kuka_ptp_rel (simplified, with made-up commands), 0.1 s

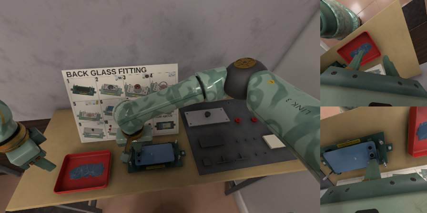R joints 92 2 -109 95 107 -85 120, 387 46 48, 0 0 -100, 1 100 0, 0. L joints 48 73 -46 133 116 -117 49, 346 317 129, -1 0 -100, 71 71 -1, 56. Torso joints 314. Base. Head -7 49. Camera 153 -9 547, 66 -8 -75, -12 -99 0

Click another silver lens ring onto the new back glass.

R: PTP_REL {A1 -0.27, A2 -0.10, A3 -0.11, A4 -0.24, A5 -0.23, A6 0.13, A7 -0.11}
L: PTP_REL {A1 0.01, A2 -0.04, A3 0.00, A4 -0.12, A5 0.01, A6 -0.02, A7 -0.08}
